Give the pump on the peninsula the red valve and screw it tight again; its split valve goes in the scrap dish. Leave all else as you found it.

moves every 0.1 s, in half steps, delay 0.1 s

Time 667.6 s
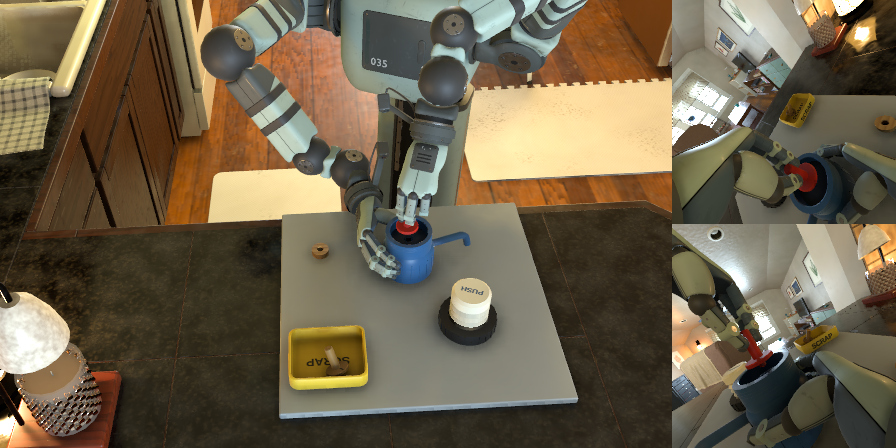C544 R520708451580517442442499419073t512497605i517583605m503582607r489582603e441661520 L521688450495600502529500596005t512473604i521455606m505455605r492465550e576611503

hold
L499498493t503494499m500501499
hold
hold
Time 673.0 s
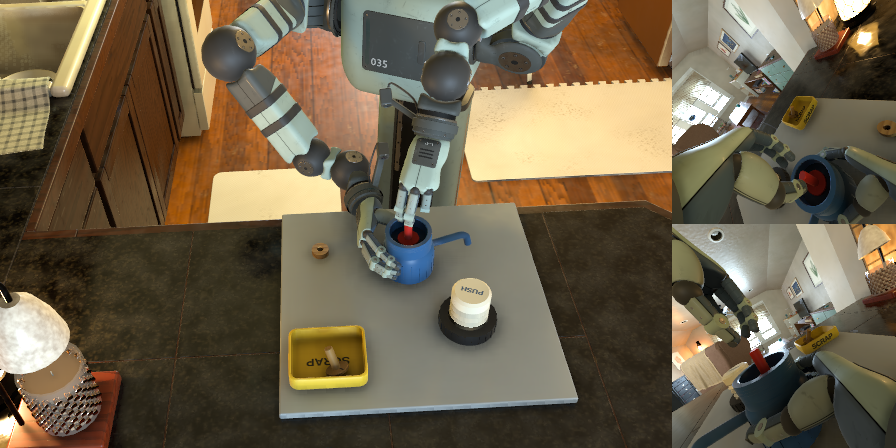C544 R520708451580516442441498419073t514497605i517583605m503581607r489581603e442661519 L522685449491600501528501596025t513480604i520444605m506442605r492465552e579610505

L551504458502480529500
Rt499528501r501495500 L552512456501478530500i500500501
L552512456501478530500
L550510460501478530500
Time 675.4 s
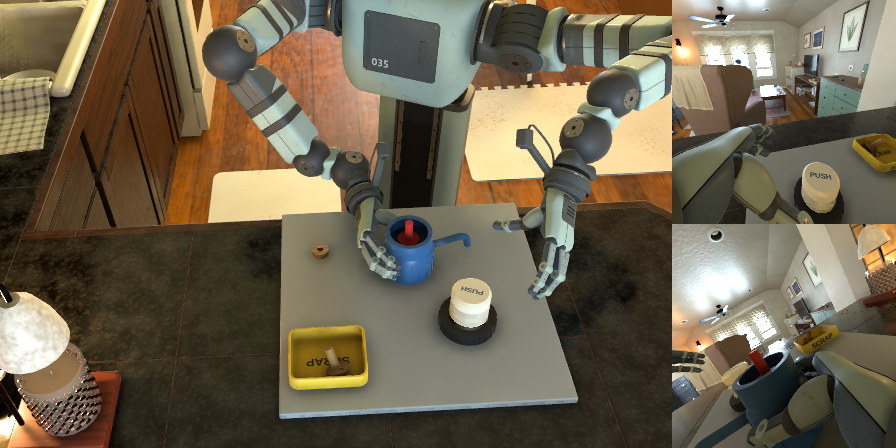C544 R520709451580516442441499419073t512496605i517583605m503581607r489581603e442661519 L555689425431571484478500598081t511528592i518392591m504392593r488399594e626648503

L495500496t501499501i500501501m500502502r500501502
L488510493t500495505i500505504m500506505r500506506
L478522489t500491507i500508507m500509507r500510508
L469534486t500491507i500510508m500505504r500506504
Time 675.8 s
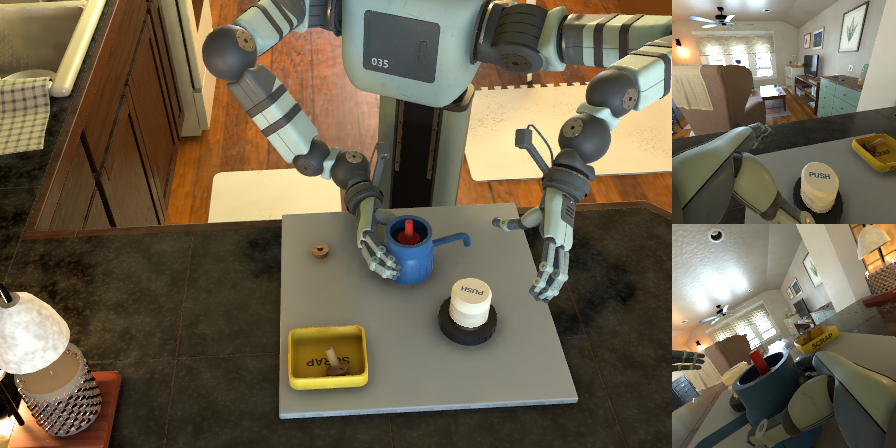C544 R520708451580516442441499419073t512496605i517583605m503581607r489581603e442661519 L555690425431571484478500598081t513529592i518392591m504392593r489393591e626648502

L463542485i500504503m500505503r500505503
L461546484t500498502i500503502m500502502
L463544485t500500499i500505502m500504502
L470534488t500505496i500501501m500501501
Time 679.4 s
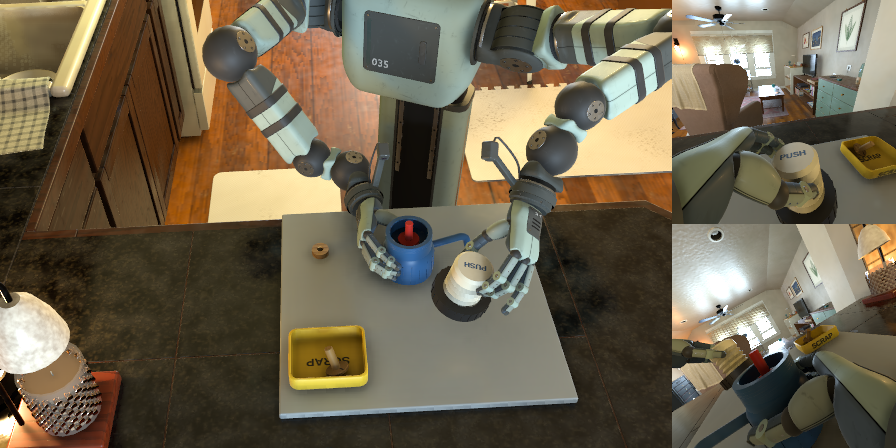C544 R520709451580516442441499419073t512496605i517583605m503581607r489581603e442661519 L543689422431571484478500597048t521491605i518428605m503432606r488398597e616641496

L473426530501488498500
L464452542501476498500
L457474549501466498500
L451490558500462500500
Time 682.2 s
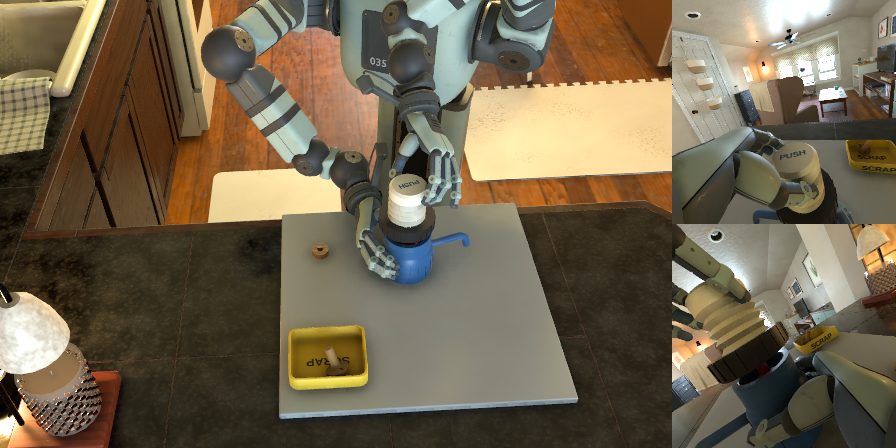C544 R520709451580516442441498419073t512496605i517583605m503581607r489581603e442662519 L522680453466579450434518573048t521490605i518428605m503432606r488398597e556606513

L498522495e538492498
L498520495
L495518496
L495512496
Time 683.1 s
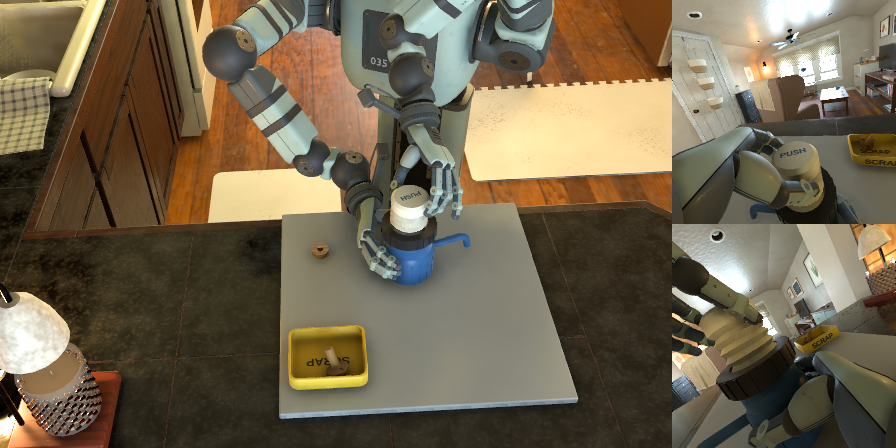C544 R520709451580516442442498419073t511496605i517583605m503581607r489582603e442662519 L523685453466579449433518572048t523490605i518427605m503432606r488398597e551607513

Lt493516500i500493500m500485501
Lt493520498i500486497m500485500
Rt502528501m501487499r501496500 L495500496t495526495i501486496m500485499
Lt496523491i500491498m500485497
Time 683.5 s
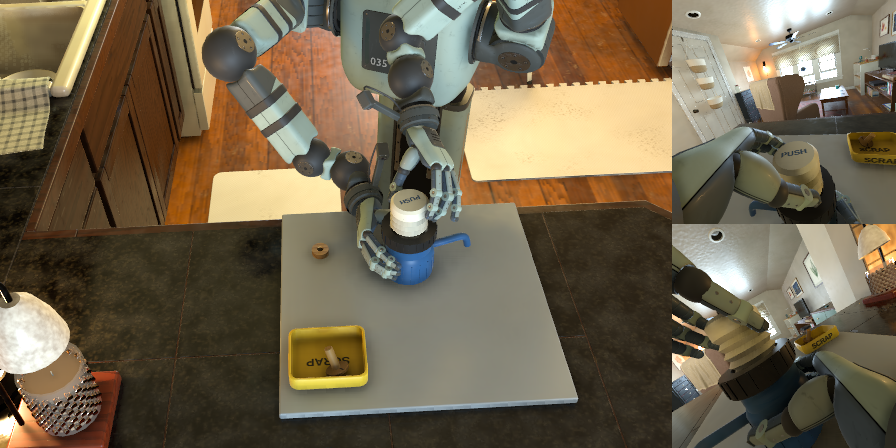C544 R520709451580516442442498419073t512496605i517583605m503581607r489581604e442662519 L522686453466579449434518573069t518500606i518419605m503420607r488398597e551608512

Lt496517493i500498500m500486497
Rr500495501 Lm501490498
Lt498503498i500499500
hold
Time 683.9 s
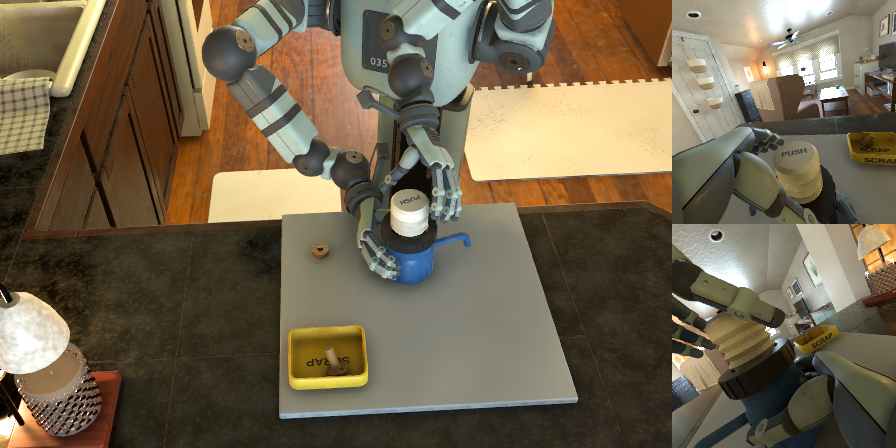C544 R520709451580516442441498419073t513496605i517583605m503581607r489581603e442662519 L522685453466579449434518573081t513523598i518411603m503403604r488398597e551607513

Lt499500500i500498500
Li500498500
Li500498500
Li500496499
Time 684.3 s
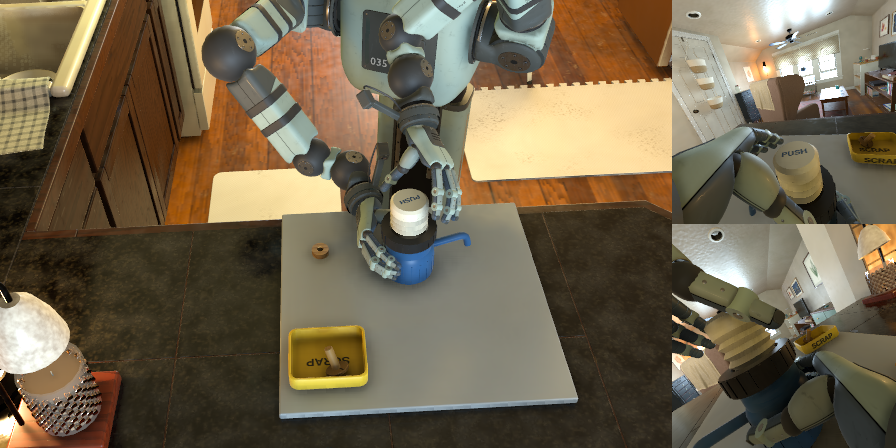C544 R520709451580516442441498419073t513496605i517583605m503581607r489581604e442662519 L522685453466579449434518573081t512523598i519408603m504402604r488398597e551607513

Li500496498
L496506494499494502500
Rt499528501r501496500 L494512493500486506500i500498499
L494520493500478511500e511496500
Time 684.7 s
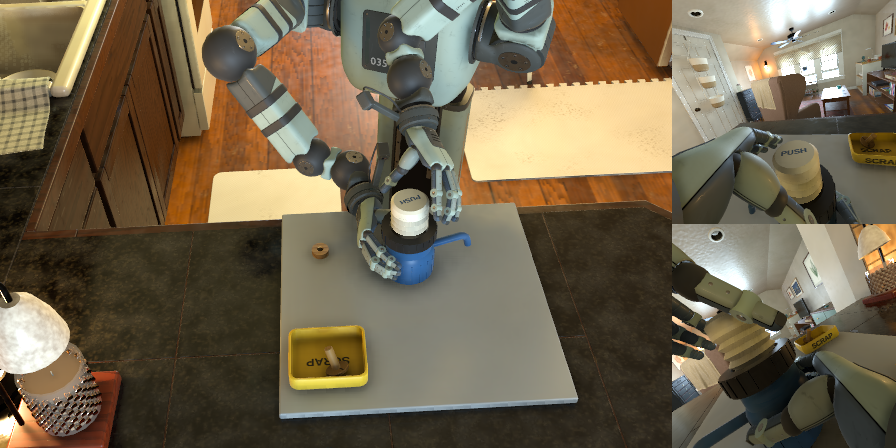C544 R520709451580516442441498419073t513496605i517583605m503581607r489581604e442662519 L522686453466579448431517571081t512522598i518406602m504402604r488398597e550608512

L495524491499474513500e500496506
L495526491499472514500e502500501
L493524491499470514500
L494526489499470514500
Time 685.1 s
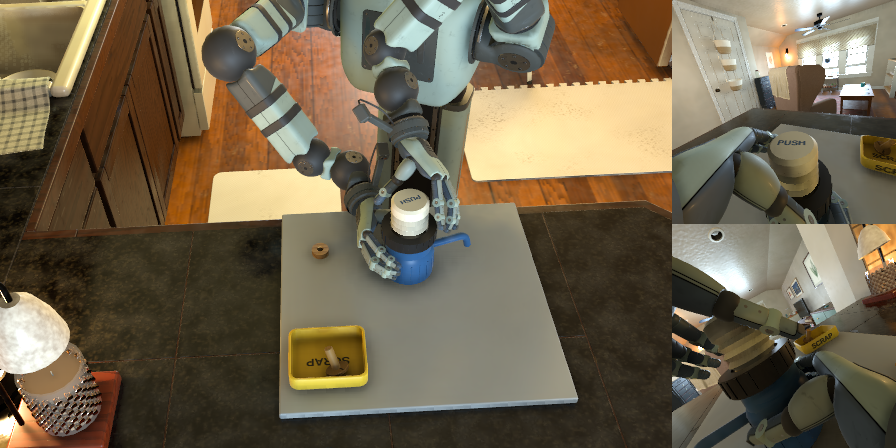C544 R520709451580516442442498419073t513496605i517583605m503581607r489582604e442662519 L522691452469575442418509556081t512522598i519405602m504402604r488398597e542610514

L494526489499472514500e508500490
L495520491500478511500e513494499
L496514494500484506500e519488501
hold
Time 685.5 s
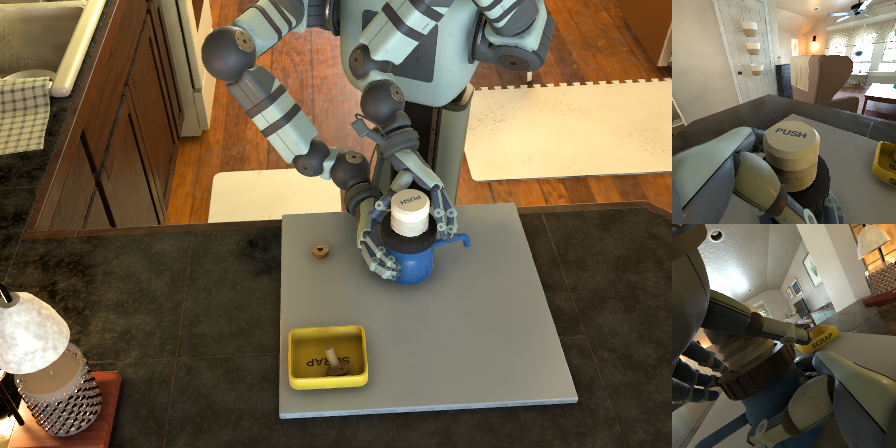C544 R520709451580516442441498419073t513496605i517583605m503581607r489582603e442662519 L522695451473572436408501540081t512522598i519405602m504402604r488398597e535615513

L495504496500498500500
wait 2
L496500494t500498501i499506502m500507501
Lt501490505i500506502m500515503
Lt502483506i500509503m500515503
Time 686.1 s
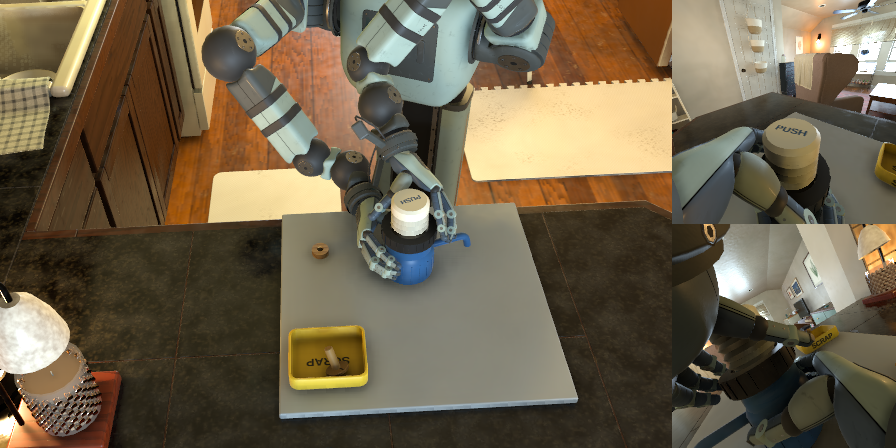C544 R520709451580516442442498419073t513496605i517583605m503581607r489582603e442662519 L522696451474572436407500538081t512522598i518407602m504403604r488398597e534615513

Lt503479506i499500500m500515502
Lt503481503i500497499m500515500
Lt500481502m500515500
Lt498483501
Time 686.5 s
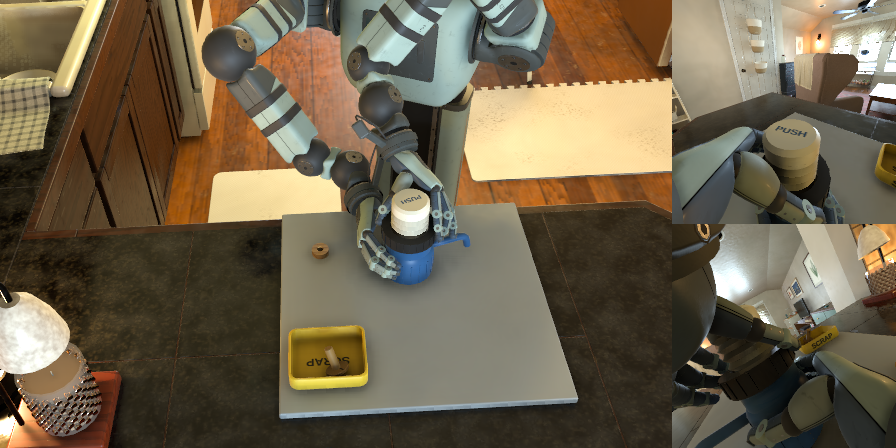C544 R520709451580516442441498419073t512496605i517583605m503581607r489582603e442662519 L522696451474572436407500538081t515507604i518412605m503417607r488398597e534615513

R496506499 Lt497481502
Rr501494501 Lt498479502m500515500
Lt498477502
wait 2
L499506493500524500500
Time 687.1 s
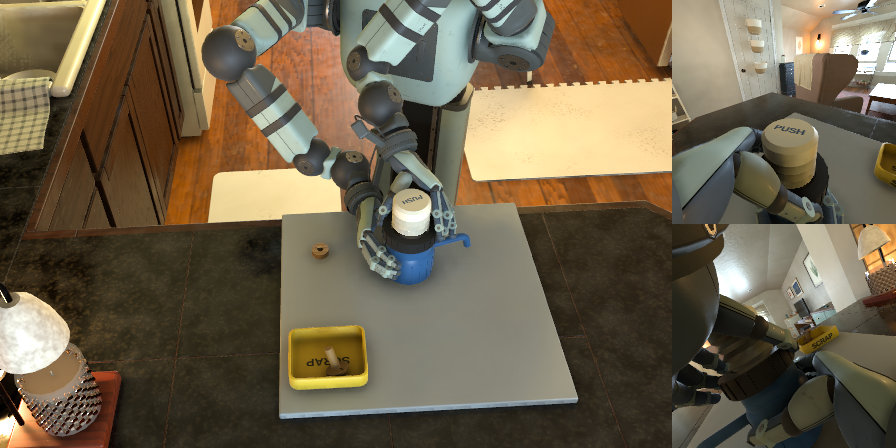C544 R520709451580516442442498419073t512496605i517583605m503581607r489581604e442662519 L522696451474572436407500538079t514504604i518410604m503415607r488398597e534615513

Rr500495500 L502510490500552500500
L504512489501568498500
L504512489503576499500
L501512487503574499500
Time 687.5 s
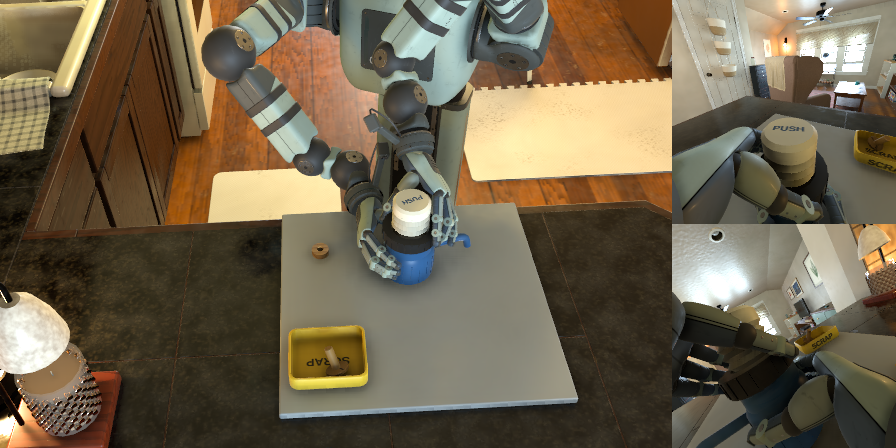C544 R520709451580516442441498419073t512497605i517583605m503582607r489582603e442662519 L522696451455572447424500565079t515504604i518410604m503415607r488398597e545611510

L498512488500566500500
L498510488500560500500i500499500
L498508488501558498500
L496508488501560498500
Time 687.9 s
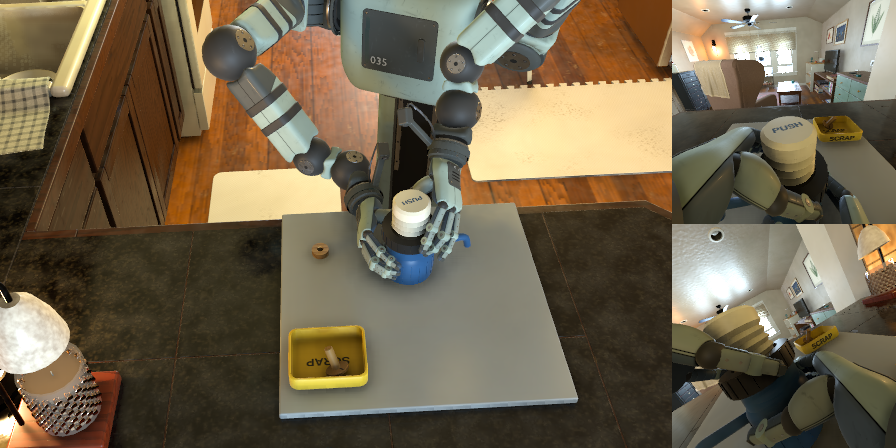C544 R520709451580516442441498419073t513497605i517583605m503582606r489582603e442662519 L522696450435572475464500593080t515504604i519409604m503415607r488398597e578613501

Rm502486499r501494501 L496508488501566498500i500499499
L496508488500570500500i500499499
L493508486500580500500
L493508486500594500500
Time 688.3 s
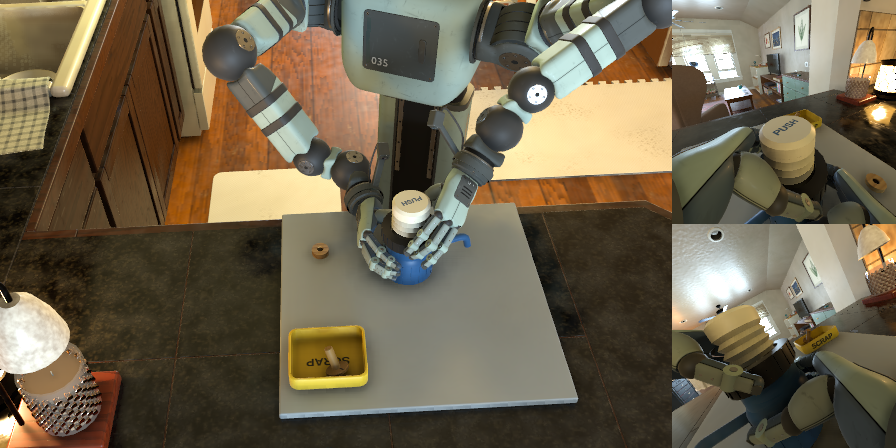C544 R520709451580517442441499419073t513497605i517583605m503581606r489581603e442662519 L522697450431572507510500599080t515503604i519408603m503414606r488398597e605628497

L493508486500602500500
L493508486503602499500
L490508487501602498500
L489508489500602500500
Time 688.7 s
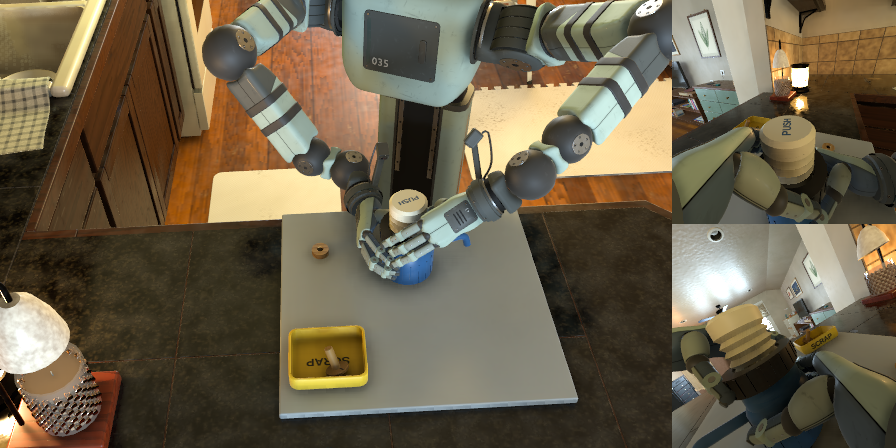C544 R520709451580516442441499419073t513497605i517583605m503581606r489581604e442661519 L522697450452572551573501568080t514503604i519407602m503414606r488398597e602636489

L490508492501590498500
L491510494501572498500
L493508497501544498500
L496508499501518498500
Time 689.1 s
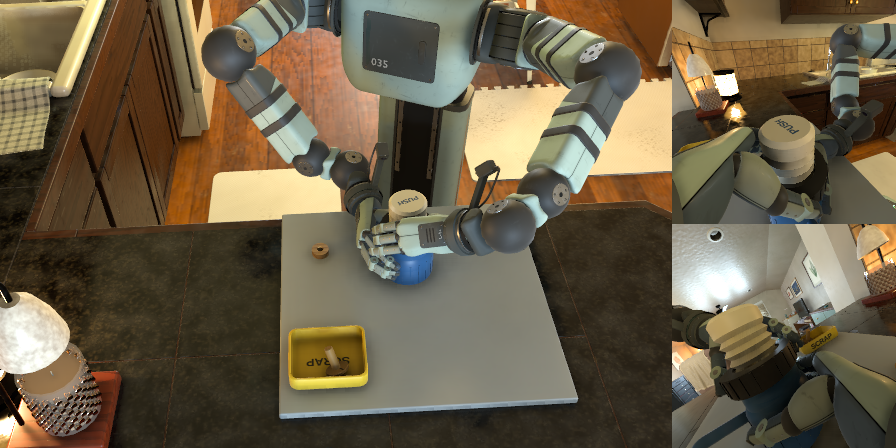C544 R520709451580516442441499419073t513496605i517583605m503581606r489581604e442661519 L522697449493572569600501510080t515503604i519407602m504414606r488398597e582647477

hold
hold
Lt496495501m500505501
Lt494512497i500498500m500488498
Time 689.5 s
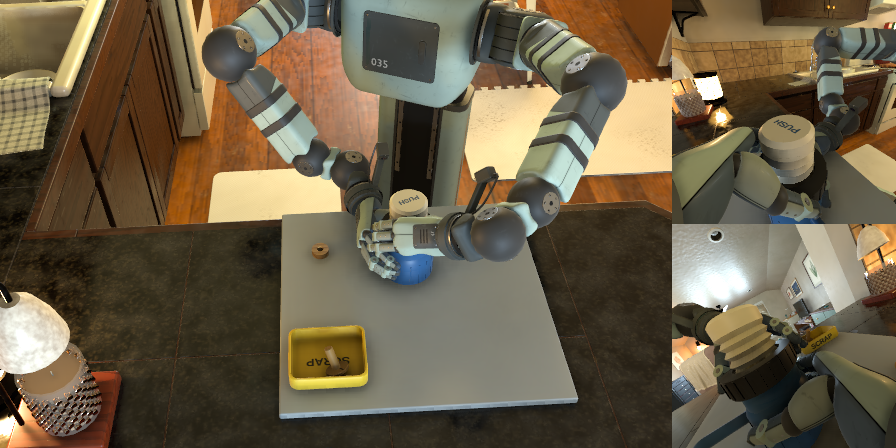C544 R520709451580516442441498419073t512497605i517583605m503581606r489581604e442661519 L522697449498572569600501502080t514503605i519407602m504413606r488398597e579649476

Lt494517495m500485496
Lt495517493i500498500m500485496
Lt497515491i500498499m500494498
Lt498511493m500501500
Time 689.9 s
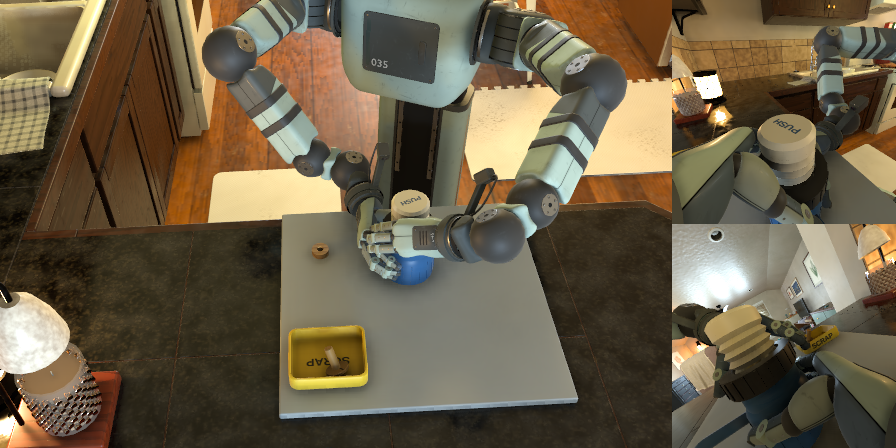C544 R520709451580516442441499419073t512496605i517583605m503581606r489581604e442661519 L522698449498572569600500502081t509515601i519405602m504399603r488398597e579649476

Lt500504497m500504501
Lt500500501
hold
hold
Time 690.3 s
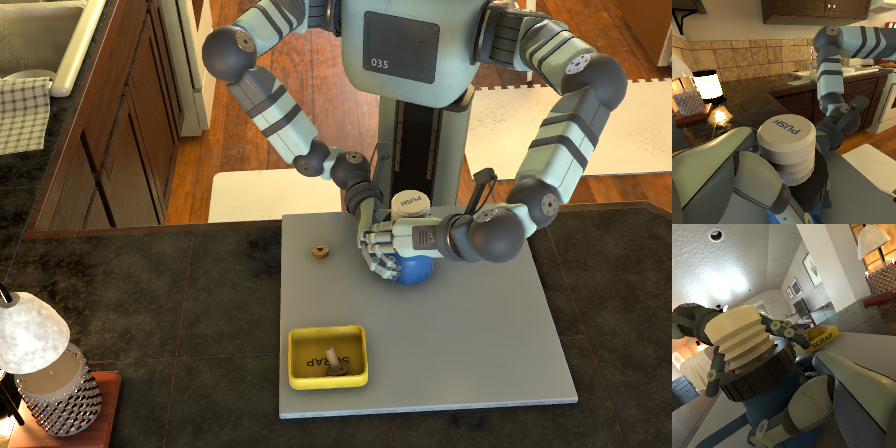C544 R520709451580516442441499419073t512496605i517583605m503581606r489581604e442661519 L522698449498572569600500502081t508524596i519405602m504401604r488398597e579648476

L497502497500474500500t500503498
L501502496500446500500
L506500500500424500500
L505500504500408500500e641460573
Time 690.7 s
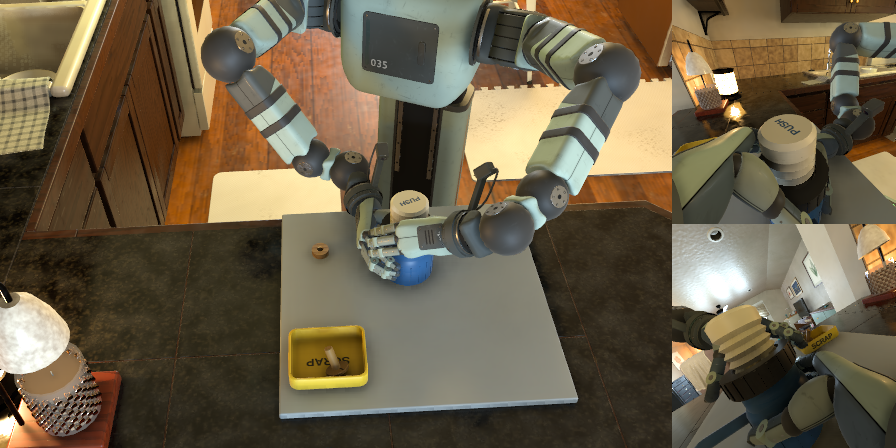C544 R520709451580516442441499419073t512496605i517583605m503581606r489581604e442661519 L522698449485572568598500521081t508522597i519405602m504401604r488398597e586644479

L502500505500400500500
L500504504499398497500
L497504503499398497500t500499500
L495504502499400497500t500499501
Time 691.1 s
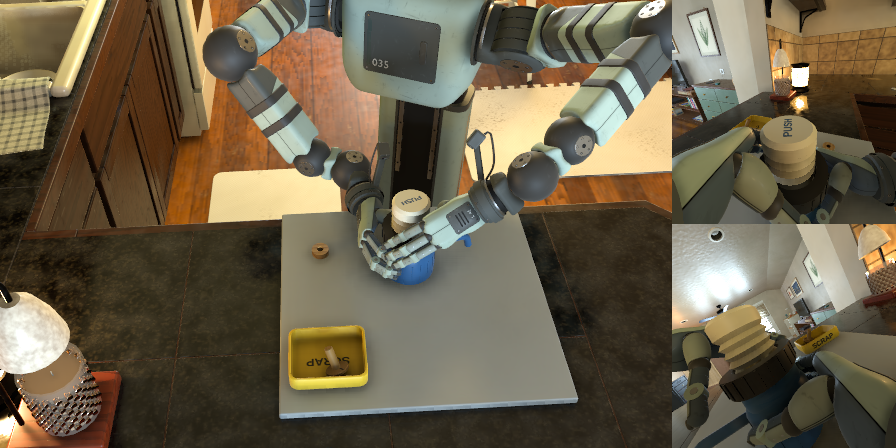C544 R520708451580516442441498419073t512496605i517583605m503581606r489581604e442661519 L523697450444572541559500580081t508524597i519405602m504401604r488398597e606634493

L498502499499410497500
L500500496499420497500e506476524
L498500495499428497500e483476510
L497500497498434499500
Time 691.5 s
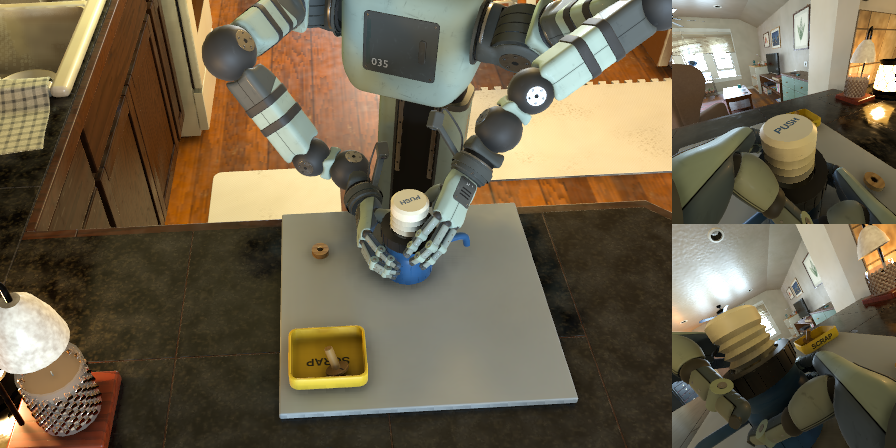C544 R520708451580516442441498419073t512496605i517583605m503581606r489581604e442661519 L522697450431572499498500600081t508521598i519405602m504401604r488398597e601625497

L496498499498440499500
L496498500500440500500
L496498500500436500500
L494498500500428500500e395484538
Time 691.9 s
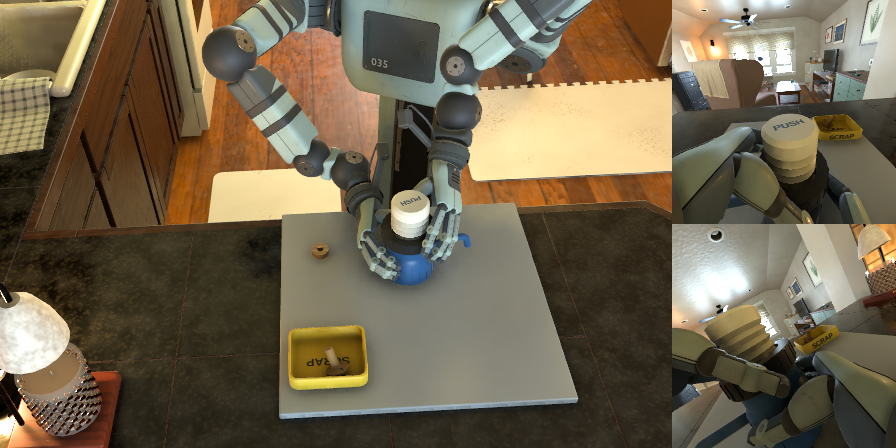C544 R520709451580516442441499419073t512496605i517583605m503581606r489581604e442661519 L522697450438572469455500589081t508521598i519405602m504401604r488398597e571612501

L492498499500422500500
L493500497498424499500
L493502495498434499500e448508529
L493504495500460500500e483498521
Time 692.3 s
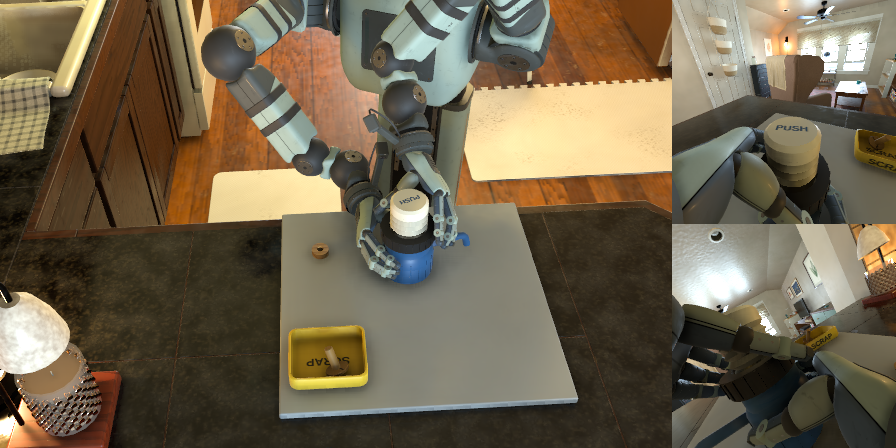C544 R520709451580516442441498419073t512496605i517583605m503581606r489581604e442662519 L522696451463572441415500553081t508522598i519405602m504401604r488398597e541613509

L496502494e517486507
hold
hold
Lt500498501i499505502m500506501
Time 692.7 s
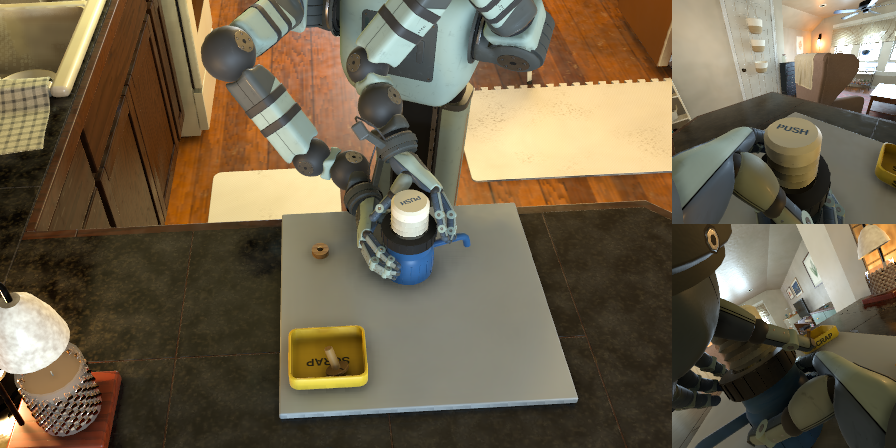C544 R520709451580516442441499419073t512496605i517583605m503581606r489581604e442662519 L522696450474572436407500537081t508522598i519405602m504401604r488398597e534615513

Lt501490504i499506502m499515503
Lt503482506i500510504m499515503
Lt503481506i500502501m499515502
Li500499499m500515500
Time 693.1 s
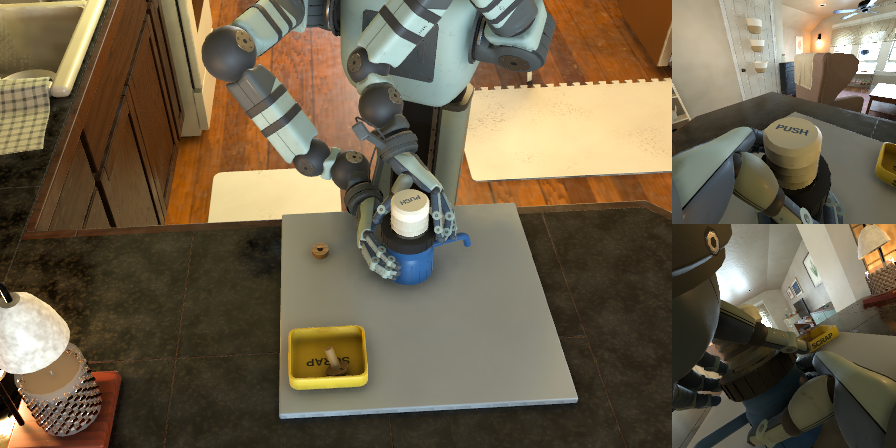C544 R520709451580516442441498419073t512496605i517583605m503581606r489581604e442662519 L522696451474572436407500538081t509513602i518412605m503414606r488398597e534615513

Lt499492502i500504501m500515500
Lt497494501m501515500
Lt498491501
Lt501487501i499502500
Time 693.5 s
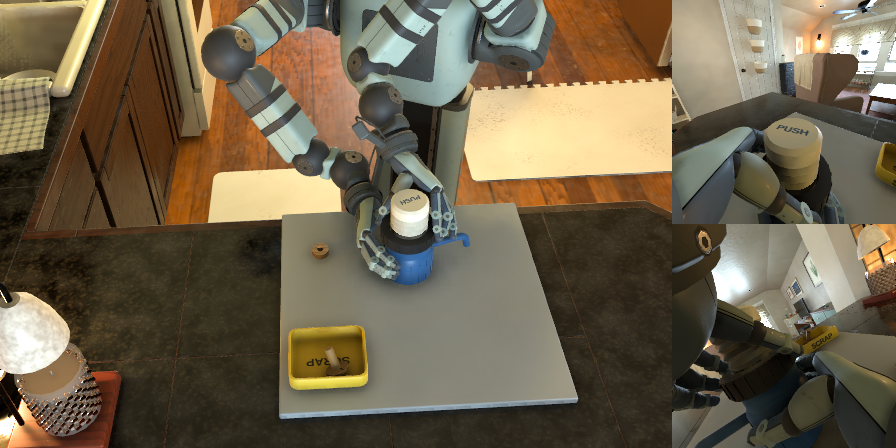C544 R520709451580516442441498419073t512496605i517583605m503581606r489581604e442662519 L522696451474572436407500538081t509510603i519414605m503419607r488398597e534615513

Lt502486502i499500500m500511499
Lm500512499
hold
L496502494500504500500
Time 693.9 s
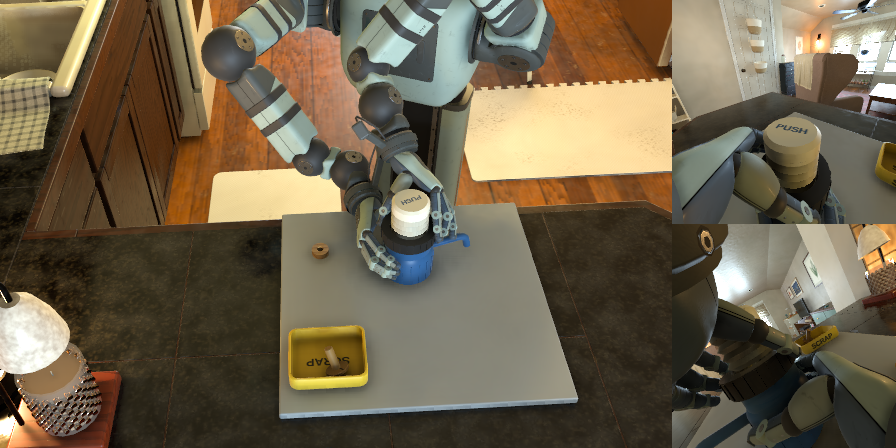C544 R520709451580516442442499419073t512497605i517583605m503581606r489581604e442662519 L522696451474572436407500538079t510507603i519413605m503417607r488398597e534615513

L499504493500524500500
L499504491500548500500
L502506490501566498500
L503506488503574499500
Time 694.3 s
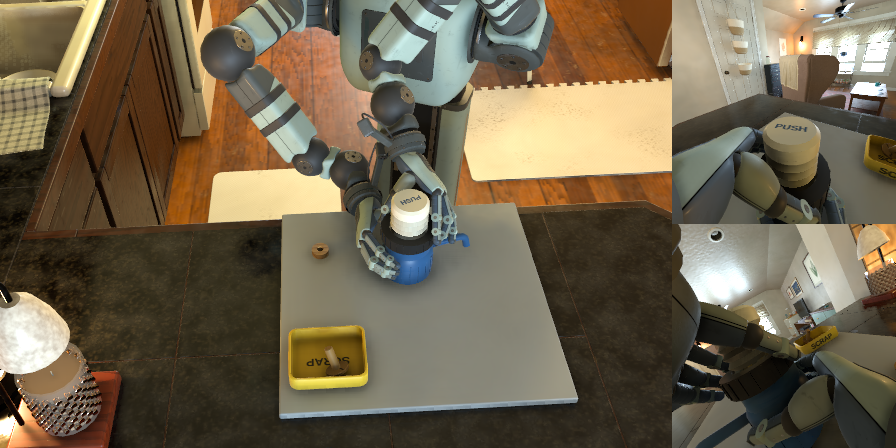C544 R520709451580516442441499419073t513497605i517583605m503581606r489581604e442662519 L522696451463572441416500554079t511506604i519412605m502417607r488398597e540613512

L501506487502574501500
L498506488502566501500
L496506490500560500500
L494504489501558498500
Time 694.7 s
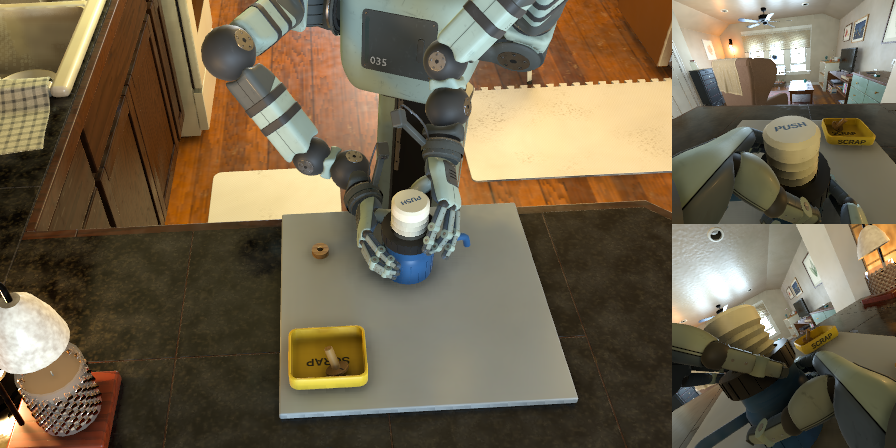C544 R520709451580517442441499419073t513497605i517583605m503581606r489581604e442662519 L522697450438572468454500589079t511506604i519412604m502417607r488398597e569611503

L494504489501560498500
L494504489501564498500
L494504489500570500500
L492506488500582500500
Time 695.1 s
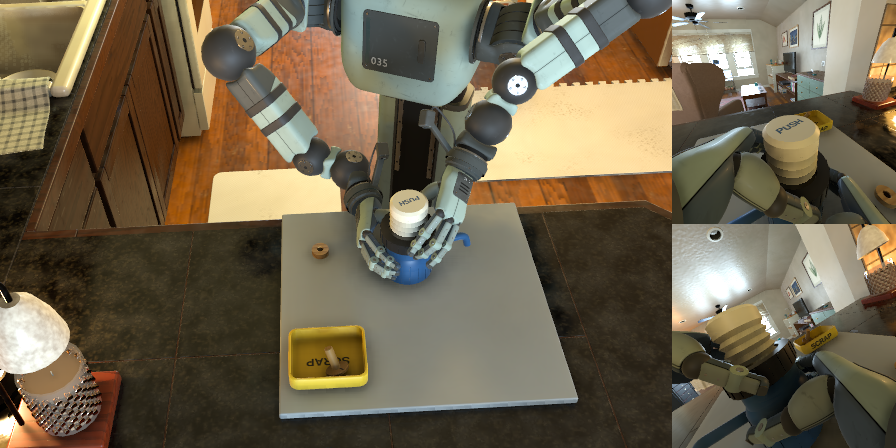C544 R520709451580517442441499419073t514496605i517583605m503581606r489581604e442662519 L522697450431572498496500600080t511506604i519411604m502416606r488398597e600624497

L492506488500594500500
L492506488501600498500
L489506489501602498500
L488506491503604499500
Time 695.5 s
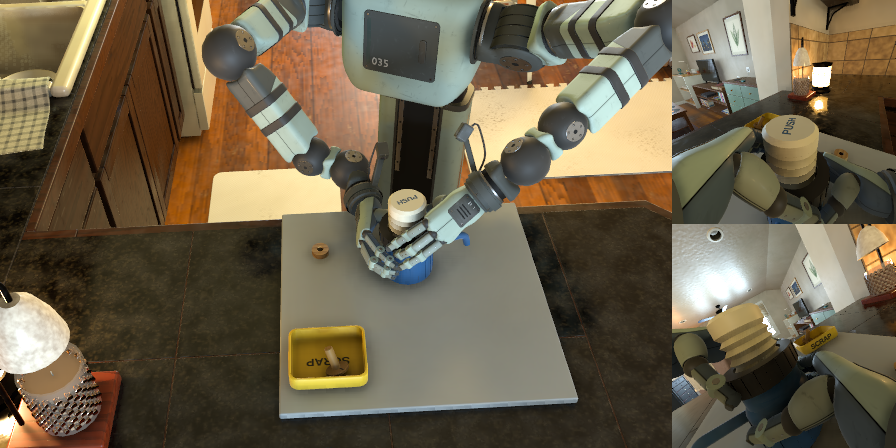C544 R520709451579517442441499419073t513496605i517583605m503581606r489581604e441661520 L522697450443572540559501581080t511506604i518411604m502416606r488398597e606635492

L488506493503604499500
L489506496501590498500
L491506496501572498500
L494506500501544498500
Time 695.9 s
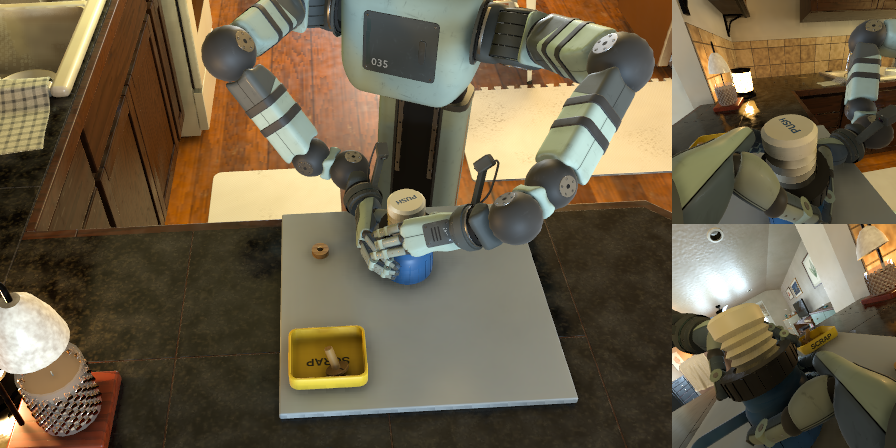C544 R520709451580516442441499419073t513496605i517583605m503581606r489581604e442661519 L521697449484572567597501522080t512506604i518411604m502416606r488398597e586644479

L496506500501518498500
hold
hold
Lt498498501i500497499m500502501
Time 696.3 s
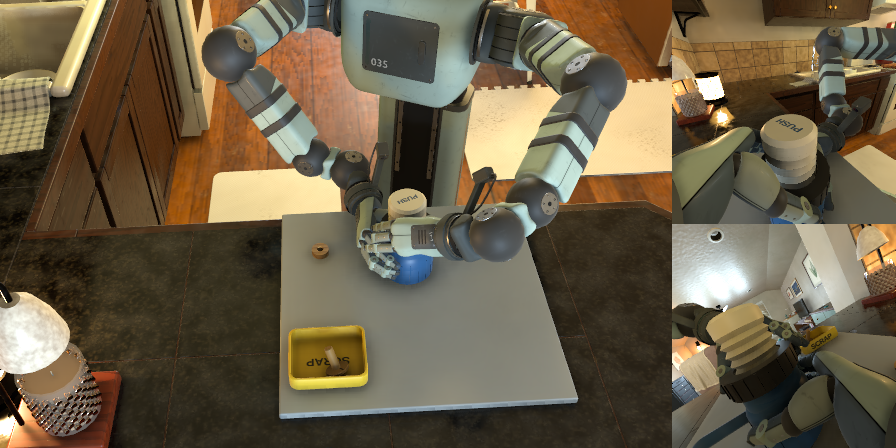C544 R520709451580516442441498419073t512496605i517583605m503581606r489581604e442661519 L522698449497572569600501503080t512506604i518411604m502416606r488398597e579649476

Lt496513495i501492496m500487497
Lt496515494m500485497
L496504499t497516492i501492496m500485496
Lt499512493i500496498m500492498
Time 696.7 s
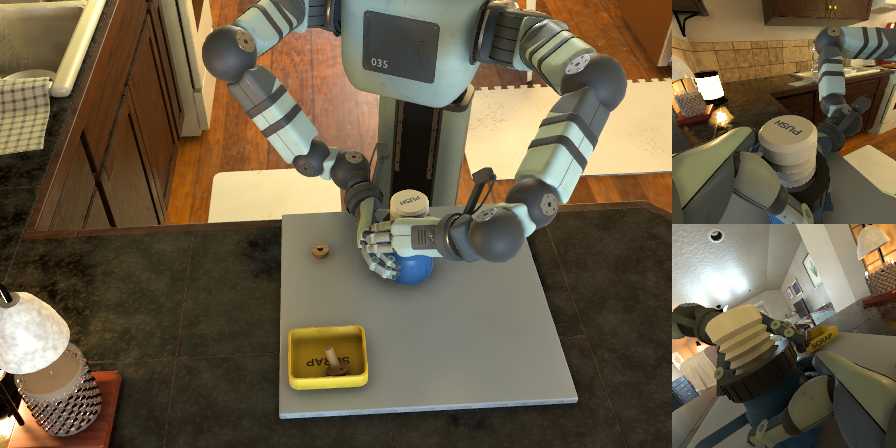C544 R520709451580516442441498419073t512496605i517583605m503581606r489581604e442661519 L522698449497572569600501503081t508516601i519407603m502406605r488398597e579649476

Lt500505497m501499500
Lt501500500i500499499m501502501
Lt501497502i500499499
hold
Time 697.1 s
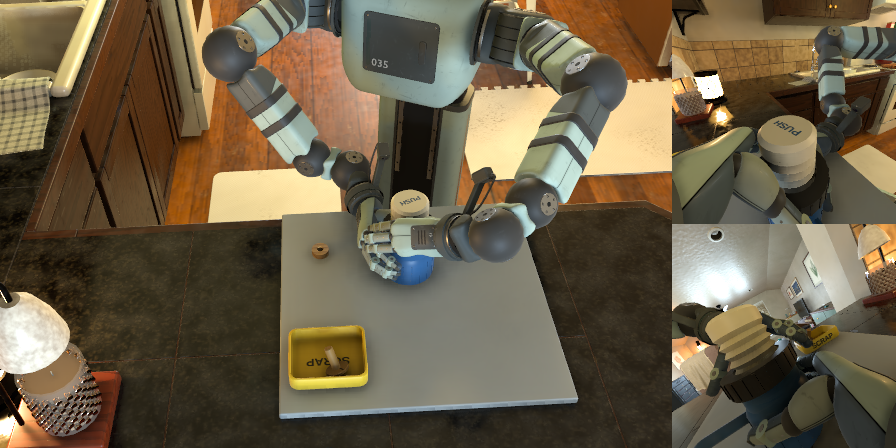C544 R520709451580516442441499419073t512496605i517583605m503581606r489581604e442661519 L522698449498572569600501503081t508526595i519405602m503400604r488398597e579648476

hold
L499502497500476500500
L501502498500448500500
L506500500500422500500
